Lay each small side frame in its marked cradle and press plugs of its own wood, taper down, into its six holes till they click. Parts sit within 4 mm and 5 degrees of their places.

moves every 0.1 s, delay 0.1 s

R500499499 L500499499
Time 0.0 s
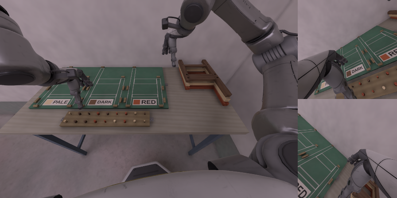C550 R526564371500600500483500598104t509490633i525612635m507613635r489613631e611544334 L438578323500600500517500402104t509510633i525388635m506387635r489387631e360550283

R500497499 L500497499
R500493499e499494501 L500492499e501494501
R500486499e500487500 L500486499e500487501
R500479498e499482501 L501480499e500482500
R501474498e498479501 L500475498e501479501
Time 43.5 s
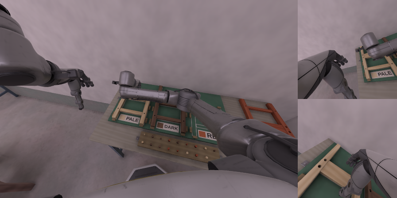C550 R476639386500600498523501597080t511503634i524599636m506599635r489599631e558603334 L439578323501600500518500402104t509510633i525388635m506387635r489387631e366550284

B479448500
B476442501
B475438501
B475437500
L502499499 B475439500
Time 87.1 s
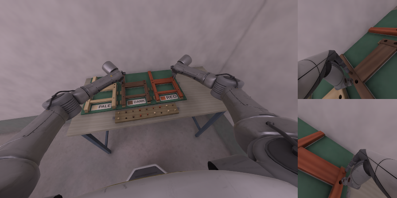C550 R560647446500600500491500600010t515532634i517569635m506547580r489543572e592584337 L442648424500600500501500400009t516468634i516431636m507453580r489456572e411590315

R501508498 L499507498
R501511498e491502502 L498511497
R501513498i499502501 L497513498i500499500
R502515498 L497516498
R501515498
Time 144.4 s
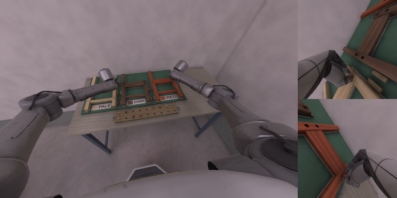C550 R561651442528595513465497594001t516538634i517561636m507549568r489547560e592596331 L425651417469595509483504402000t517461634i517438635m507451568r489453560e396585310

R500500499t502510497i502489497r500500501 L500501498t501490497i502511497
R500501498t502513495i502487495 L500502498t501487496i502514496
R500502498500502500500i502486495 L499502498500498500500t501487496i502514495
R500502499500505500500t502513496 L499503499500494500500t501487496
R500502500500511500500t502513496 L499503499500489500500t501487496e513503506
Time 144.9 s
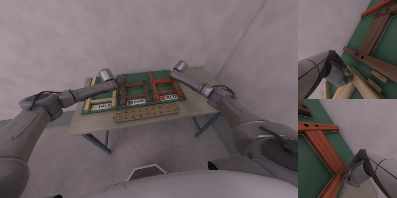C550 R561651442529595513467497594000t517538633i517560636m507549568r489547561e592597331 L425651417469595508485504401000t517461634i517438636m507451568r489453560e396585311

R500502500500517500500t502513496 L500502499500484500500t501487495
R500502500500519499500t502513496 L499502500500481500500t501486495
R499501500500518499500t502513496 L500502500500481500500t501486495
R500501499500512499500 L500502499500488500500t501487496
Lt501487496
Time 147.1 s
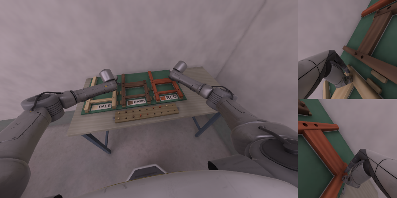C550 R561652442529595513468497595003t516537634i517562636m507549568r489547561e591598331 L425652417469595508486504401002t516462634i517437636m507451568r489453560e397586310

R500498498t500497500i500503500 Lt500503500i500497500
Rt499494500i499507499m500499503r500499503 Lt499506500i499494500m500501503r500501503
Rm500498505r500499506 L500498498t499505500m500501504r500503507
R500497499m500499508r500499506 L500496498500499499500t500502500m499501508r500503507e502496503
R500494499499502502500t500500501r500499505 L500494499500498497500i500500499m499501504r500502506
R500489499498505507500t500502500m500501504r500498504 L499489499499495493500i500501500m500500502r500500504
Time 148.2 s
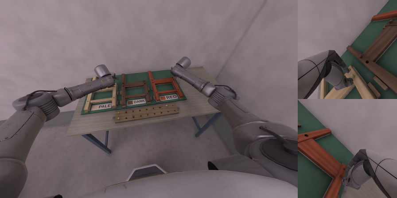C550 R561646440512599505482498598010t516532634i516569635m507547578r489543571e594596330 L425646415488599502501502400009t516467634i516431636m507453576r489456571e393583309

R503501492497506508500 L498501492499494492500m500500502
R501504496 L499504496m500500502
R499503499 Lm500500502
L500501499
hold
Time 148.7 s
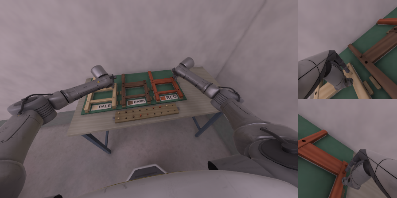C550 R561648437500600500492500600010t516532634i516569635m507547580r489543571e596598328 L426647412500600500510500401009t516467634i516431636m507453580r489456571e391585306

R500498498
hold
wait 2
R500499499
hold
hold
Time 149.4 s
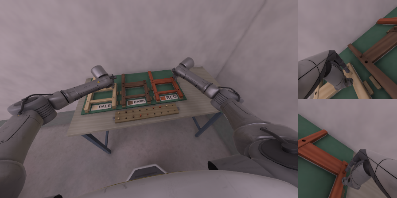C550 R562648437500600500492500600010t516532634i516569635m507547580r489543571e596598328 L425648412500600500510500400009t516467634i516431636m507453580r489456571e390585306

hold
R500502499 L499502498
R501505499 L499506498
R501507498 L499508498
R502511498 L498511498
R502514498 L498514498i500499500
R502515499 L497516498498500500500
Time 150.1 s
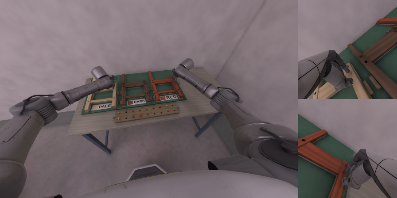C550 R562649438499600501491499600008t516532634i517567635m507547580r489543571e596598329 L425649414500600501510501400008t516467634i517432635m507453580r489456571e391587307

R502515499i499504501 L497516498i499498500
Ri498505502 Li499497501
Ri498506502
Ri498507503 Li499496501
Ri498509503 Li498495502
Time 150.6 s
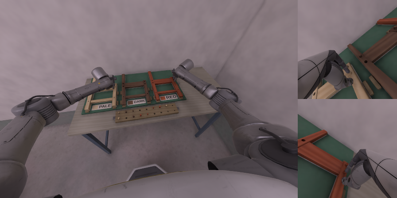C550 R561649439499600502491497600007t516532634i517564634m507547580r489543571e595599331 L425649415500600502509502400008t516468634i517434634m507453580r489456571e392587308

R504514498 L496514497
R505515499i498510503 L495514498i498494502
R504515500i498511502 L495515498
R502513500 L496516498i498493502
hold
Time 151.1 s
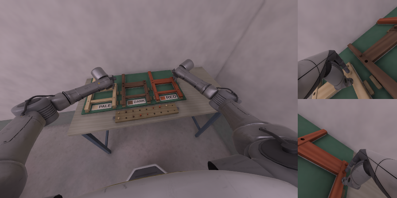C550 R562650440499600502491498600009t516532634i517567635m507547580r489543571e595599330 L424650415500600502509502400009t516468634i516432635m507453580r489456571e391588308

R500512498i498510502 L500512498i498493502
R500512497 L500512497
R500512496 L500512496
R501512496i498510502 Li498493501
Ri498509502
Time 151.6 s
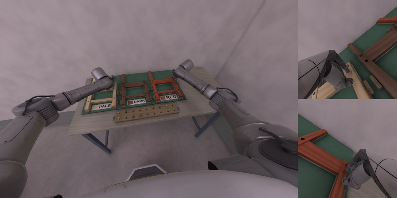C550 R562650439499600502491498600010t516532634i516569635m507547580r489543571e595599330 L425650414500600502509502400009t516468634i516431636m507453580r489456571e391588308

hold
hold
R499501498 L501503499
R495490496498499499500 L504494499
R486483486500493497500i499506501 L509485493499504502500e494488502
R478480472501488496500i500497499 L514478482500509504500i499499500
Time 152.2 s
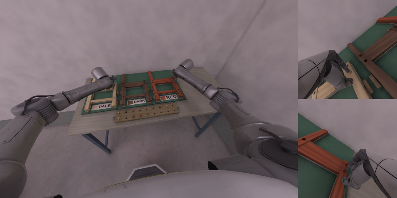C550 R561649437500600501491499600013t516532634i515576637m507547580r489543571e596599329 L425649413500600500510500400011t516467634i516428636m507453580r489456571e391587307

R473486458502485496500i501493498 L519483468501512505500i501504499
R470494453503484496500 L521493461501513505500i501505499
R469502452503484495500i501496499 L522502459501514505500
R468504454502484495500e512506487 L522504460501514505500
R468504454501484495500i500499500 L523504459501514505500
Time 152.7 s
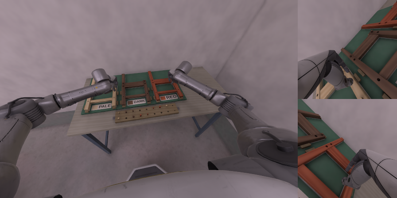C550 R546644416508599508464496593010t516532634i517569635m507547580r489543571e607603319 L436644397490599504487503401010t516468634i517430636m507453580r489456571e381585299

R469502453502483496500 L523502458501514505500e489500490
R469502451502483496500 L523502458501514506500e491499492
R470502452502484496500 L522502459501514506500
R469502453502484495500 L523503458501514505500
R469503453502484495500 L522503459501514505500
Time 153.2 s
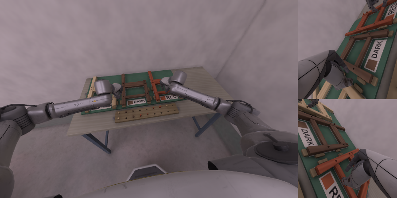C550 R532645395512598515441495580010t516532634i517569635m507547580r489543571e611605314 L446645378483598510465503406009t516467634i517431635m507453580r489456571e376585295

R469502452502484495500 L522503459501514506500
R469502453502483496500 L521505460501513506500e499503497
R471505455502484496500 L519510466500512505500
R474510460502486496500 L514515475500510504500
R481516471502489497500 L509518484500507502500
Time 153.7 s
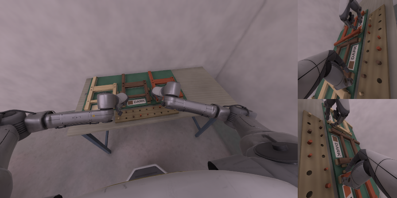C550 R517646372515596524420498560010t516532634i517569635m507547580r489543571e610609312 L457647358476595518444501417009t516467634i517431635m507453580r489456571e375588291

R489519482501492498500 L505517491500504501500
R495518491 L502514495
R498515495 L501511497
R500511498 L500509498
R500508499 L500507499
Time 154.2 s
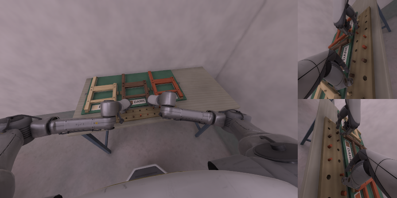C550 R511655363516595527413500550010t516532634i517569635m507547580r489543571e607614309 L459655354475595519438500422009t516467634i517431635m507453580r489456571e376593289

R500504499
R500502499
R500500499
hold
hold
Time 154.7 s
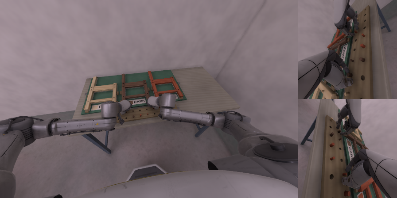C550 R511657363515595527413500550010t516532634i517569635m507547580r489543571e607615308 L459657354475595519438500422009t516467634i517431635m507453580r489456571e377595289

hold
L500500500
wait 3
Rt500503500i500497500 L500499500t500497500i500504500
R500500500t500504500i500496500 L501499501t501495500i500505500
Rt501504500i501495500 Lt501495500i501505500
Rt501504500i501495500 Lt501495500i501505500
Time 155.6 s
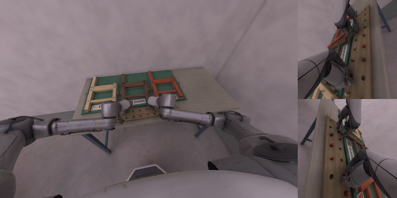C550 R511657363516595527413500550006t516535634i517567635m507547580r489543571e607615308 L460658354475595519438500422005t516465634i517434636m507453580r489456571e377595289

Rt500504500i500495500 Lt501496500i501505500
Rt500503500i500495500 Lt500500499i500502500
Rt500504500i500495500 Lt500496498i500505498m500500499
Rt500501500i500499500 Lt501491497i501509497m500500496r500500497
Rt500505498i501495498m500500499r500500499 L500499499t501490497i501508497
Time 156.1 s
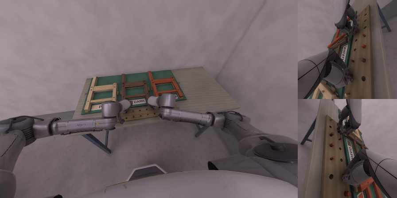C550 R511657363515595527413500550000t517539635i517560636m507547580r489543571e607615308 L460657355475595519438500422000t516462634i517438636m507453579r489456571e377595289

Rt501508497i502492496m500500496r500500497 Lt501491498m500500496r500500497
Rt500508497r500500497 Lt500491498m500500497r500500497
Rt501508498i501492498m500500497r500500497 Lt500492498m500500497r500500497
Rt501508498m500500497r500500497 Lt500492497m500500497r500499497
R500498499t501508498m500500497r500500497
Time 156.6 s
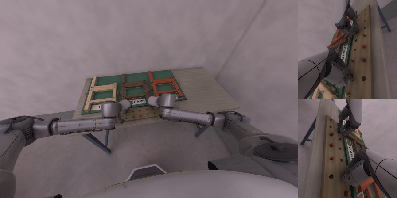C550 R511658363515595527413500550000t517540634i518560635m507547576r489543568e607615308 L460657354475595519438500422000t517461634i517438635m507453574r489456566e377595289

R500496499t500508498m500500497r500500497 L500495499t500492498m500500497r500499497
R500492499t501508498m500500497r500501497 L500491499t500492498m500500497r500499497
R500487499 L500484500500499500500t500491498m500500497r500499497
R501481501500502500500t501508497m500500497r500501497 L499479502500498500500t500491498m500499497r500499498
R504475505500506500500 L497473511500496500500t500491497r500499499e500481512
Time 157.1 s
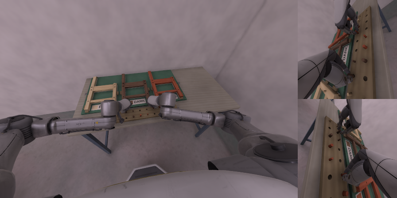C550 R511655363516595527413500550000t517540634i517560636m507547572r489544563e607614309 L459654355475595519438500421000t517461634i517438635m507453570r489455561e376593290

R509472512500510500500t501508498m500501497r500501498 L494471522500494500500t500492497
R518477523500513500500e502487511 L490478536500492500500t500492497
R527484533500515499500 L486488546500491500500t500492498
R532492538500516499500 L484495552500491500500t500492498
R533495539500516500500 L484496553501491500500t500492498e516492519
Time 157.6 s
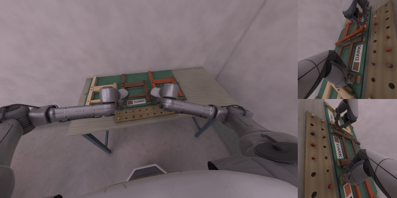C550 R518644373520595524424500565000t517540634i517560636m507548568r489545560e608609313 L455643369473595516448499415000t517461634i517438635m507452568r489454560e378585297

R533497539501516500500 L484497553501491500500t500492497
R532497538501516500500 L484496553501492500500t500492497
R532497538501516500500 L484496552501492500500t500492497
R532497538501515499500 L483497552501491500500t500492498
R530496536501514499500 L484497550501491501500t500492498e531496522
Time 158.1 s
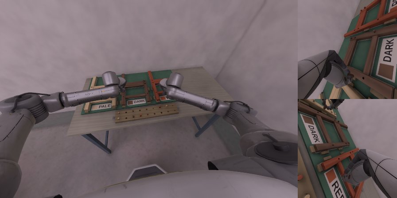C550 R535642393526595516446500584000t517540634i517560636m507548568r489545560e609605315 L447642396471595511462499408000t517461634i517438635m507452568r489454560e388581307

R526497531501513500500 L486498546502493501500t500492498e531495521
R520500524501510500500 L488499537502494500500t500492498
R514503516501506499500 L491501526502496500500t500492498
R507504508501503499500 L494504514t500492498
R503505503 L497506506501499501500t500492497
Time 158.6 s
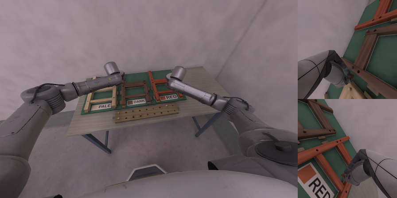C550 R548642408529595511464500593000t517540634i517560636m507548568r489545560e607603318 L440642418470595507474499404000t517461634i517438635m507452568r489454560e401579315

Lt500492497
Lt500492497
Lt500492498
L499500498t500492498
Lt500492498
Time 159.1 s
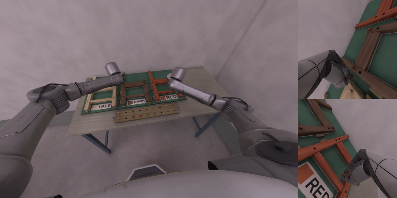C550 R549644409529595511465500594000t517540634i517560636m507548568r489545560e607604318 L439644420469595508475500403000t517461634i517438635m507452568r489454560e403580316

Lt500492498
Lt500492498
Lt500492498
Lt500492497
L499499498t499492497
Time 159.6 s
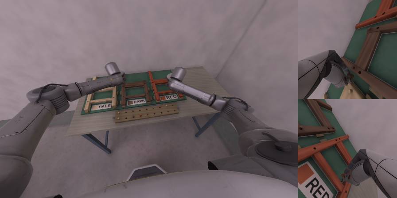C550 R549644409530595511465500594000t517540634i517560636m507548568r489545560e607604318 L439644420469595508475500403000t517461634i517438635m507452568r489454560e403580316

Lt499492497
Lt499492498
R505500499 L502500498501500499500t499492498
R516502499501500501500 L505503498502500499500t499492498
R527504500502500501500e517496490 L508506498502500499500t499491498
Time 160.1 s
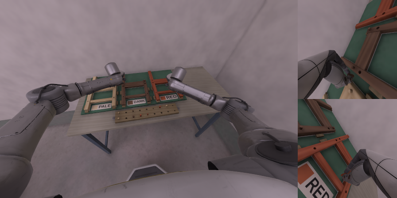C550 R550644409530595511465500594000t517540634i517560636m507548568r489545560e607604318 L439644420470595508475500403000t517461634i517438635m507452568r489454560e403580316

R535506500502500501500 L510506498503500499500t499491497
R534505500502500501500 L508506498503500499500t499492497
R526504500502500501500 L506504498t499492497
R515504500502500501500 L503504498502501500500t499492498
R506505499 L501506499t499492498
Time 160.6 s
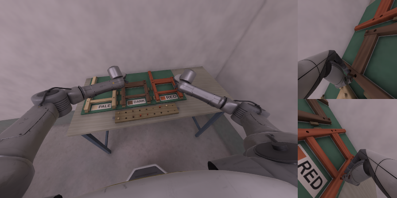C550 R564647410528595514465496593000t517540634i517560636m507548568r489545560e617602311 L443647420471595512475504403000t517461634i517438635m507452568r489454560e404584315

R501505499 L499507499t499492498
R500505500 L499506500t499491497
R500504500 L498504500t499491497
R499502499 L499502499t499492497
Lt499492498
